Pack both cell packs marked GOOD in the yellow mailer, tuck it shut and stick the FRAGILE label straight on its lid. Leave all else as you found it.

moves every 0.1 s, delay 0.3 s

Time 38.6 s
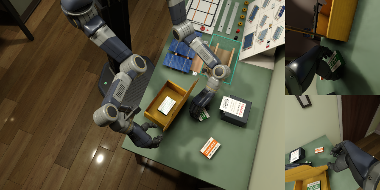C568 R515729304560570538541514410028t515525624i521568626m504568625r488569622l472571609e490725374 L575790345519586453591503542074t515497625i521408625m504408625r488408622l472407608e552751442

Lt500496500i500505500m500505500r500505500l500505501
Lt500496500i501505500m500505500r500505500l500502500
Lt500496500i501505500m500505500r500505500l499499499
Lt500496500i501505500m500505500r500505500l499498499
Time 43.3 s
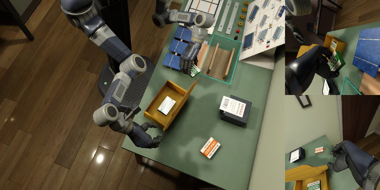C568 R515729304561570538541514410028t515525624i521568626m504568625r488569622l472571609e490725374 L556762391531586460578501562051t515488625i521422625m504421625r487428622l472410609e526761474

L474504458499492500500
L475505457499493500500
L477506458499493500500
L481506463499494500500
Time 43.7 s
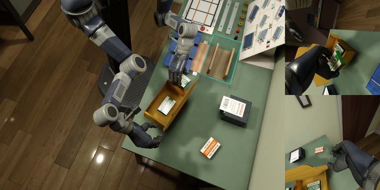C568 R515729304560570538540514410028t515525624i521568626m504568625r488569622l472571609e490725374 L544764375536587465569500573051t515488625i521422625m504421625r487428622l472410609e531761469

L485505469500495500500
L490504479500496500500
L494502488
L497500495
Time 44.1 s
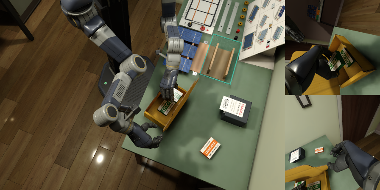C568 R515729304560570538540514410028t515525624i521568626m504568625r488569622l472571609e490725374 L534766357539586469561501579051t515488625i521422625m504421625r487428622l472410609e537759457

hold
hold
hold
hold
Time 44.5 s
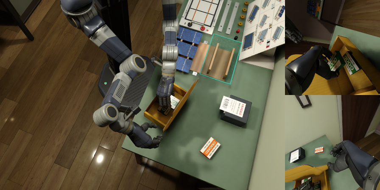C568 R515729304561570538541514410028t515525624i521568626m504568625r488569622l472571609e490725374 L532767352540587470559501581051t515488625i521422625m504421625r487428622l472410609e538758454

L501500501
hold
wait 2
L500505501
L501510501
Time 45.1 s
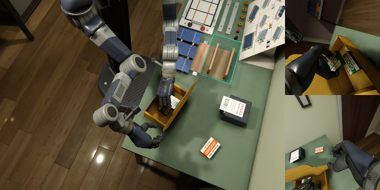C568 R515729304561570538541514410028t515525624i521568626m504568625r488569622l472571609e490725374 L532768352540586470559501581051t515488625i521422625m504421625r487428622l472410609e538758454

L501517500
L501522500t500485498m500504499r500499500
L501523500
L501522501
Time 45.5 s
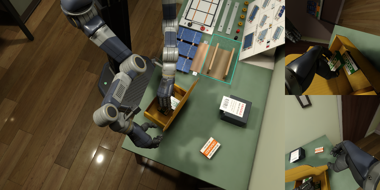C568 R515729304561570538541514410028t515525624i521568626m504568625r488569622l472571609e490725374 L532772352540587470559501581051t515488625i521422625m504421625r487428622l472410609e537759456

L501518501
L500512501
L500507501
L500504501t500489499i500507499m500504499r500501500
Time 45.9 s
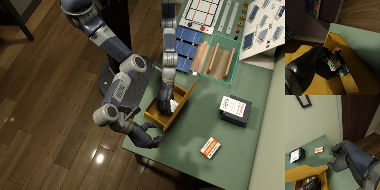C568 R515729304561570538541514410028t515525624i521568626m504568625r488569622l472571609e490725374 L533782351540587470559501581051t515488624i521421625m504421625r487428622l472410609e535760460

L500502501t500496500i500502500m500501500r500501500
Lt500501500i500499500m500499500r500499500l500499500
Lt500502500i500498500m500497500r500497500l500498499
Lt500503500i500496500m500496500r500495500l500496499
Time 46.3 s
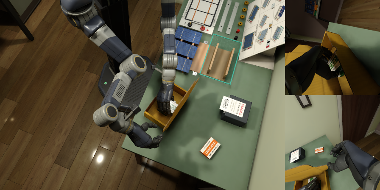C568 R515729304561570538541514410028t515525624i521568626m504568625r488569622l472571609e490725374 L533784351540586469559501581053t514489624i520421625m504421625r487428622l472410609e535760460

Lt500503500i500495500m500495500r500495500l500495498
Lt500506500i501490500m500493500r500485500l500493497
Lt501504500i501489500l500497499
Lt501502500i502490500l500501500
Li502493500l500504502
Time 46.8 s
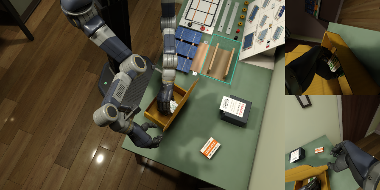C568 R515729304560570538541514410028t515525624i521568626m504568625r488569622l472571609e490725374 L533784351540586469559501581060t514492624i520419625m504416625r487423622l472406607e535760460

Ll500505502
Li502498500
Li500502500
Li500503500
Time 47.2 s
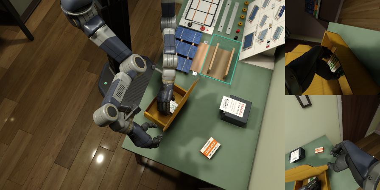C568 R515729304560570538541514410028t515525624i521568626m504568625r488569622l472571609e490725374 L533784351540586470559501581071t515495624i521408625m504412625r487411622l472406608e535760460

Li500504500
R500499501 Li500504500
R503496501499499500500 L500497501
R508492502499498499500 L500494501i500503500
R515485502498496499500 L500486502
R521479502497494498500 L499476503500499501500t500496500i500505500m500504500r500504500l500505501
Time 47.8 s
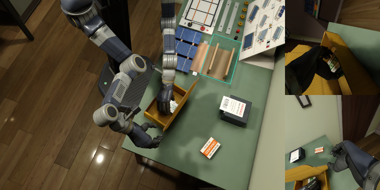C568 R515729304560570538541514410028t515525624i521568626m504568625r488569622l472571609e490724374 L533784351540587470559501581069t515495624i521410625m504411625r487411622l472409609e535760460

R527474503496492498500 L498467506500498503500t500488500i500513500m500512500r500512500l500513501
R531471503496491497500 L497461510500496505500i500513500m500512500r500512500l500512500
R529472502496492497500 L497456516500493508500t500489500i500512500m500512500r500512500l500510499
R524477502496494498500 L497453521500492511500t500490500i500505500m500510500r500510500l500508499
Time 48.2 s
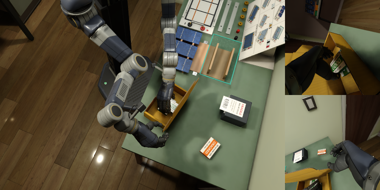C568 R523722304559570540548510413028t515525624i521568626m504568625r488569622l472571609e492719372 L533776352539587470558501581064t515493625i521415625m504414625r487413622l472413609e536759458

R516483502497496499500 L497453524500490512500t500491500i500504500m500505500r500505500l500505500
R510490502499497499500 L498453526500489514500t500497500i500504500m500504500r500504500l500504500
R504495501 L498453527500489515500i500501500m500501500r500502500
L500454525500488515500t500496499i500502500m500503499l500501500
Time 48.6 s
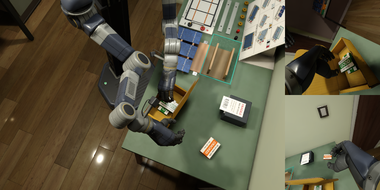C568 R535711305556571543558503418028t515525624i521568626m504568625r488569622l472571609e495712370 L531757360530592473549509587036t515479625i521428625m504429626r487428622l472427609e537758454

L505458520500488515500t500498500m500501500
L512462513500488515500t500495499i500502500m500502500
L523467504501488514500t500501500i500499500m500499500
L532472495501489514500t499500500i499500500m501500500
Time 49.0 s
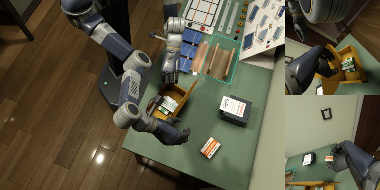C568 R537709305556571543559503419028t515525624i521568626m504568625r488569622l472571609e495711370 L531737371513596476530519594029t515475624i521431625m504431625r487431622l472429609e540755446

L539477487500489515500
L544480483499488515500
L546481482499488514500
L546482484500489514500i501500500m499500500
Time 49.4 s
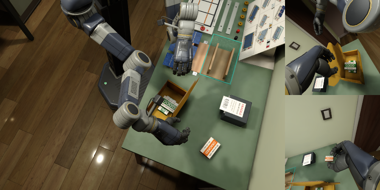C568 R537709305556571543559502419028t515525624i521568626m504568625r488569622l472571609e495711370 L541723371495597478508523597028t515475624i521431625m504432625r487431622l472429609e547749435

L544485492500490513500
L541487501499491511500
L534490509499492509500
L527493514500494506500
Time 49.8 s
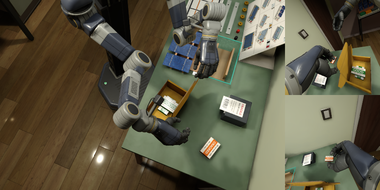C568 R537709305556571543559502419028t515525624i521568626m504568625r488569622l472571609e495711370 L561715363477594475486522597028t515474624i521432625m504432625r487431622l472429609e555741428

L518496513500496503500
L510498510500498502500
L504499506
hold
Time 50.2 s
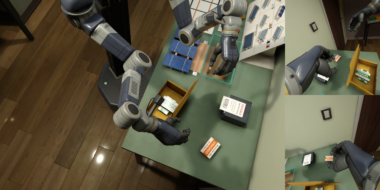C568 R537709305556571543559502419028t515525624i521568626m504568625r488569622l472571609e495711370 L576711367468591472473520594028t515474624i521432625m504432625r487431622l472429609e560738428

hold
hold
hold
hold
L498499500
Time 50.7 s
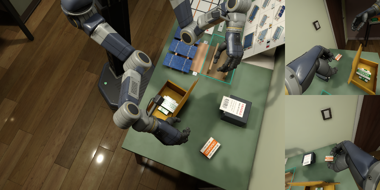C568 R537709305556571543559502419028t515525624i521568626m504568625r488569622l472571609e495711370 L578711369467590472472519594028t515474624i521432625m504432625r487431622l472429609e561738429

hold
L498499501
hold
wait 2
B498495502
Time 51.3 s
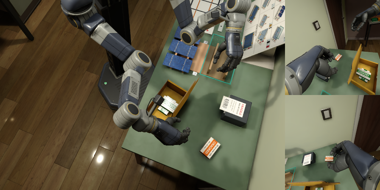C568 R537709305556571543559502419028t515525624i521568626m504568625r488569622l472571609e495711370 L577711369467590472472519594028t515474624i521432625m504432625r487431622l472429609e560738429

B495486507
B491476512
B488467516
B485458519
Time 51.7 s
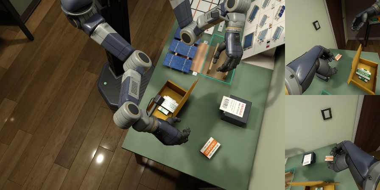C568 R537710305555571544560503420028t515525624i521568626m504568625r488569622l472571609e493711370 L577711369467590471471519594028t515474624i521432625m504432625r487431622l472429609e558738429

B483451523
B481446526
B480443528
B480440529
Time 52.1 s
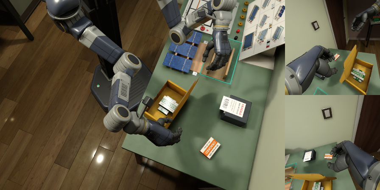C568 R526709304553571547564502424028t515525624i521568626m504568625r488569622l472571609e479711366 L562711371469590469465519592028t515474624i521432625m504432625r487431622l472429609e541738429

B480439529
B479439529
B479441528
B481445526
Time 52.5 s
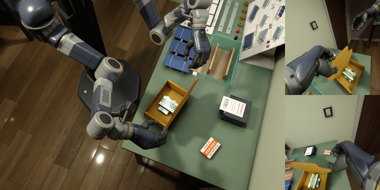C568 R513709303548571552571502430028t515525624i521568626m504568625r488569622l472571609e461711360 L543711372472590467457519588028t515474624i521432625m504432625r487431622l472429609e516738428

B483451524
B485457521
B488465517
B491473513
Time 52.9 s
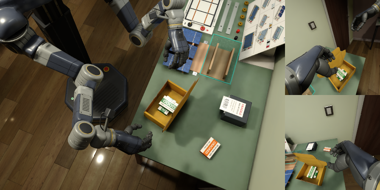C568 R499709299544570556577502436028t515525624i521568626m504568625r488569622l472571609e444711352 L523710371475590465450519584028t515474624i521432625m504432625r487431622l472429609e493738425

B494483508
B497492503
hold
hold
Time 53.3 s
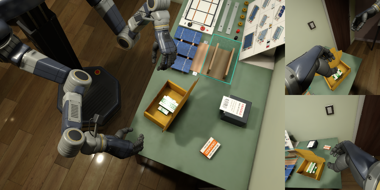C568 R493709297542570557579502439028t515525624i521568626m504568625r488569622l472571609e435711348 L514711369477590464446519582028t515474624i521432625m504432625r487431622l472429609e482738423

hold
hold
hold
hold
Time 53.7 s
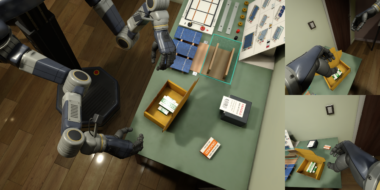C568 R494709297542571557579503439028t515525624i521568626m504568625r488569622l472571609e435711348 L515711370476590464446519582028t515474624i521432625m504432625r487431622l472429609e482738423

hold
hold
hold
R499501501 L499501501
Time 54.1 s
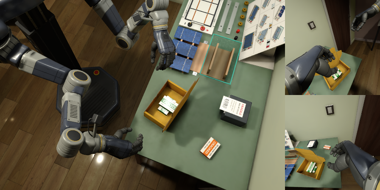C568 R493709297542571557579502439028t515525624i521568626m504568625r488569622l472571609e435711348 L514711370477590464446519582028t515474624i521432625m504432625r487431622l472429609e482738422

R498506501e500506499 L498506501e500507500
R498512501e500513499 L498512500e501513499
R499517500e500517498 L499517500e501517499
R500520500e499520499 L500520500e500520500
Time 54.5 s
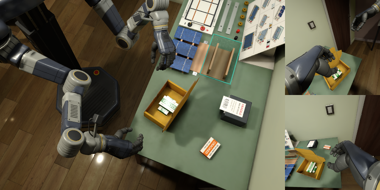C568 R493711297542571557579502439028t515525624i521568626m504568625r488569622l472571609e435713348 L514712370477590464446519582028t515474624i521432625m504432625r487431622l472429609e481740423

R499525500e499523500 L499525501e497524502
R499524501e499523500 L499524501e497523502
R499519501e500519499 L499519501e500519500
R498517501e500518499 L499518501e501518499
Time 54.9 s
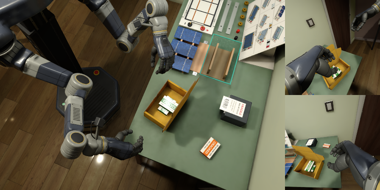C568 R493721297542571557579502439028t515525624i521568626m504568625r488569622l472571609e435722348 L514722370477590464446519582028t515474624i521432625m504432625r487431622l472429609e481749423

R499519501e500519499 L499519500e500519500
R499518501e500519499 L499518500e501519500
R499519501e500519499 L499518501e501519500
R499519500e500520499 L499520501e500520500
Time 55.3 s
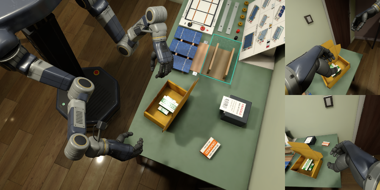C568 R493730297542571557579502439028t515525624i521568626m504568625r488569622l472571609e435731348 L514731370477590464446519582028t515474624i521432625m504432625r487431622l472429609e480758423

R499520500e499520499 L499520501e500521500
R499519500e500520499 L498519500e500520500
R499519501e500520499 L498519500e500519500
R499518501e500519499 L499519500e500519499
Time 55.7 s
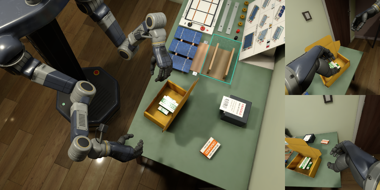C568 R493739297542571557579502439028t515525624i521568626m504568625r488569622l472571609e435740348 L514740370477590464446519582028t515474624i521432625m504432625r487431622l472429609e481767423

R499519501e500519499 L499519501e500519499
R499519500e500519499 L499518501e501519500
R499519500e500520499 L499519501e501520500
R499519501e500520499 L499519500e501520499
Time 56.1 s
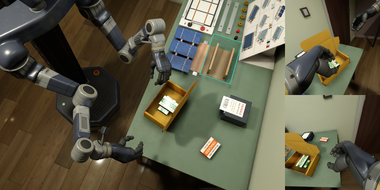C568 R493748297542571557579502439028t515525624i521568626m504568625r488569622l472571609e435749348 L514749370477590464446519582028t515474624i521432625m504432625r487431622l472429609e480776423

R499516501e500518498 L499516500e502518498
R499511501e500514498 L499511501e503513498
R498505500 L499505501e502507499
hold
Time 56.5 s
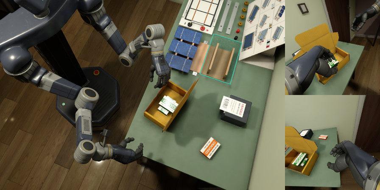C568 R493756297542571557579503439028t515525624i521568626m504568625r488569622l472571609e435758348 L514757370477590464446519582028t515474624i521432625m504432625r487431622l472429609e481785423

hold
hold
hold
R504498502 L504502502500499501500
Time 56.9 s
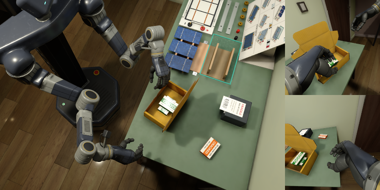C568 R493757297542571557579502439028t515525624i521568626m504568625r488569622l472571609e435759348 L514759370477590464446519582028t515474624i521432625m504432625r487431622l472429609e482786422

R510496504 L510503505499498502500
R518492508499499499500 L518505508498497504500
R526488510499498499500 L526507512498495506500
R534485512499498499500 L534508516498494507500
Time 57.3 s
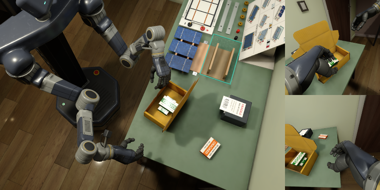C568 R495757298542571557579502439028t515525624i521568626m504568625r488569622l472571609e435759348 L516759371476590463445519581028t515474624i521432625m504432625r487431622l472429609e482786423

R538483514499498499500 L539508518497493508500
R535484513499499498500 L541505519497493508500
R528486511499499498500 L540500520497493507500
R519490507 L539494521498494506500
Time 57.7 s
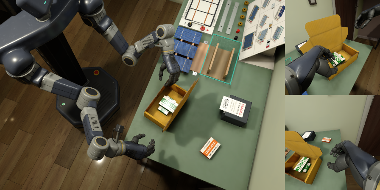C568 R510751303540571558582501442028t515525624i521568626m504568625r488569622l472571609e438752348 L531763377469585457436515575028t515474624i521432625m504432625r487431622l472429609e486785426

R511494504 L538488522498495505500
R504497502 L537484522498495505500
L536482521499495504500
L533482515499495504500
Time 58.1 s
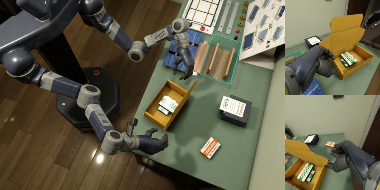C568 R520746306541571558582499443028t515525624i521568626m504568625r488569622l472571609e439746348 L549761386465580451428511569028t515474624i521432625m504432625r487431622l472429609e495777430

L529483506498495505500
L523483492498495505500
L517484481499495504500
L510487474499496504500
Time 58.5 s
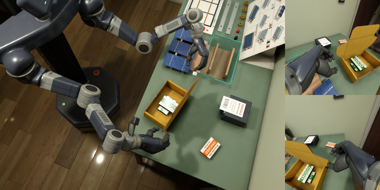C568 R520746307541571558582499443028t515525624i521568626m504568625r488569622l472571609e439746348 L565753392462575446423506564028t515474624i521432625m504432625r487431622l472429609e504763435

L505489472498497503500
L502492479499497502500
L500495487
L499497494500499500500
